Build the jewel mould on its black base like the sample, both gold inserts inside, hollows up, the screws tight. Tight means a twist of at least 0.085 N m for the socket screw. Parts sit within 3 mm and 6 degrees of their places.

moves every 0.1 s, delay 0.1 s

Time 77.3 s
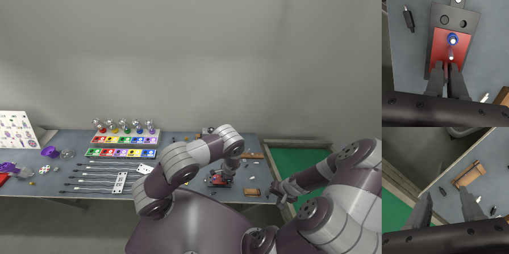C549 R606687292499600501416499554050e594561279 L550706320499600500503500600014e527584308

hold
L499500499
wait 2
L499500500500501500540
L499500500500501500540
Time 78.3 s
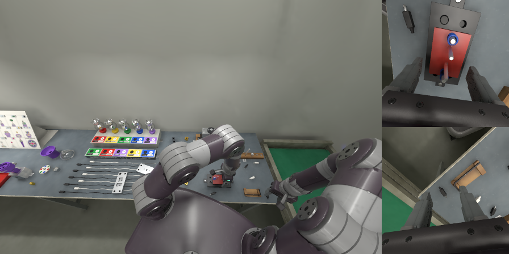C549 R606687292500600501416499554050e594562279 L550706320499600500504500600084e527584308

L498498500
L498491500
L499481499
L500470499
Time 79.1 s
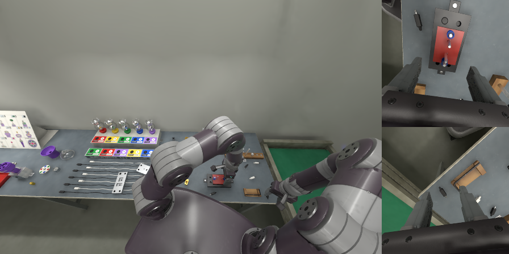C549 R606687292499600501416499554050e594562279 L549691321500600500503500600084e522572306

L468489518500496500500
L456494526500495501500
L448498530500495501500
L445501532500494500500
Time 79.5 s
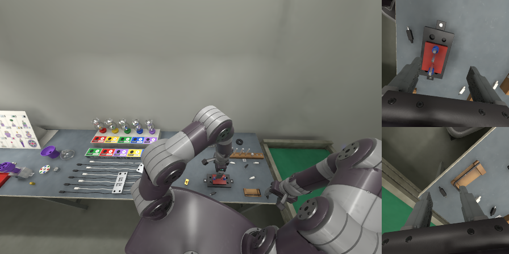C549 R606687292499600501416499554050e594562279 L533687331500600499497501600084e511566313

L444502533501494500500
L443503533501493501500
L444504533501494501500
L444506532501494501500
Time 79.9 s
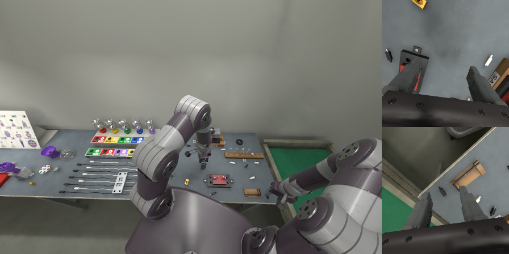C549 R607687291499600501416499554050e595562279 L510688344500600499488501599084e497565324

L444507532501494501500
L444508533500493501500
L444508533500493501500
L445509533501494501500
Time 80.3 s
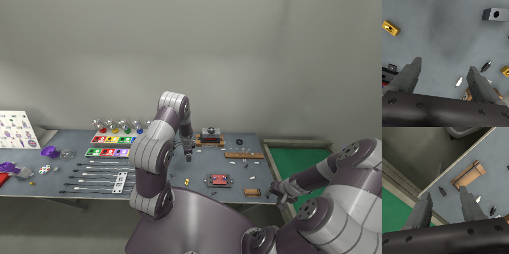C549 R607687291500600501416499554050e595562279 L488692358500600499478501598084e482569334

L446511532501494501500
L449512530501494501500
L454513526501495501500
L467513519501497501500
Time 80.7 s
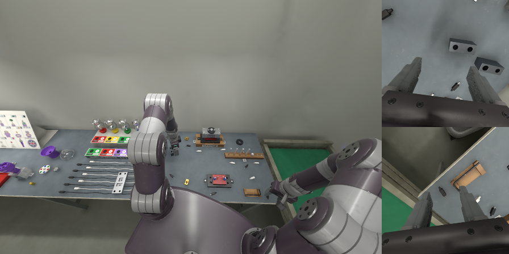C549 R607687291500600501416499554050e595562279 L468697370501600499471501596084e468576341

L479512511501498501500
L490507505
hold
hold
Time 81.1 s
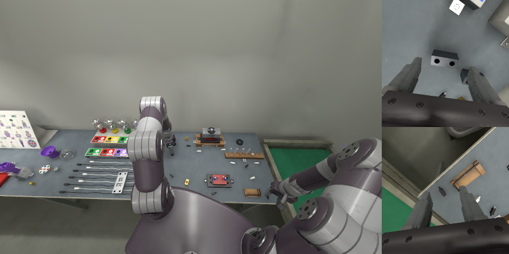C549 R607687291500600501416499554050e595562278 L462700373500600500469500595084e464579343

hold
hold
L500505499500499500488
L501512498
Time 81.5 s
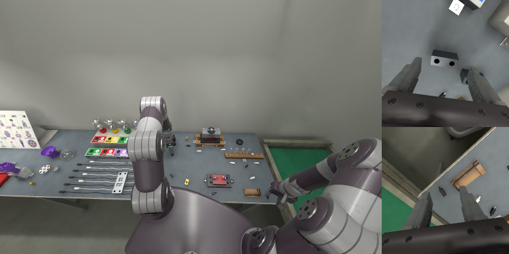C549 R607687291500600501416499554050e595562279 L462701373500600500469500595072e464580344

L501519498
L501522498
L500520499
L500514499
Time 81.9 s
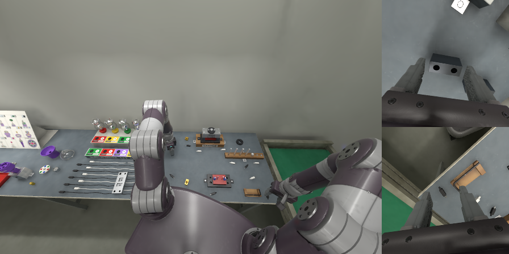C549 R607687291500600501416499554050e595562279 L463709373500600499468501595072e464585346

L499507499
hold
L500499499
hold
hold
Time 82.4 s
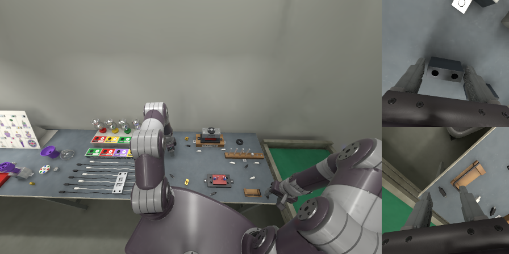C549 R607687291500600501416499554050e595562279 L462711373500600500468500595072e464589347

hold
L500499499500500501460
L500499499500500501460
L500499499500500500460
L500499499500500499490
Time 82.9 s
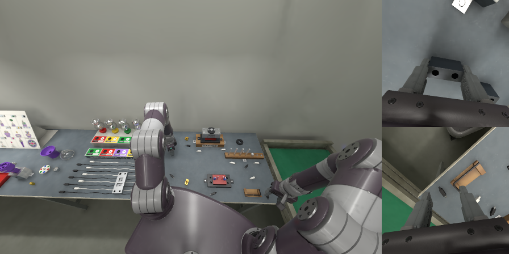C549 R607687291500600501416499554050e595562279 L463711373499600499468500595057e465589347

L499499499500500500490
L499499499500500500490
hold
hold
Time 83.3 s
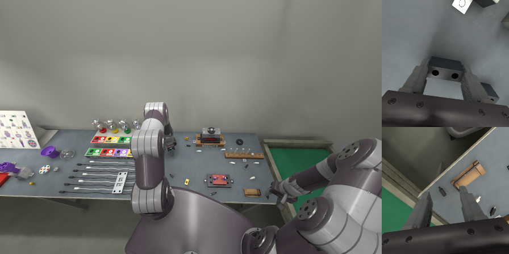C549 R607687291500600501416499554050e595561279 L462711373500600499468500595058e464589347

hold
hold
L500490500
L501482499
L505478497
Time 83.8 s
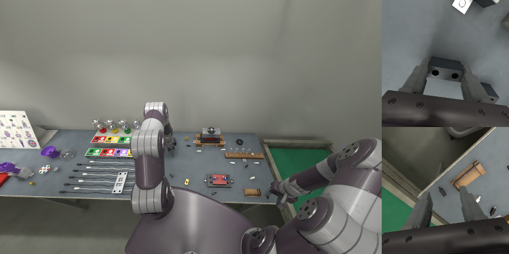C549 R607687291500600501416499554050e595561278 L462709373500600500468500595058e464586345

L511479492500501500500
L524478486500503500500
L536477479500504500500
L546477474500505500500
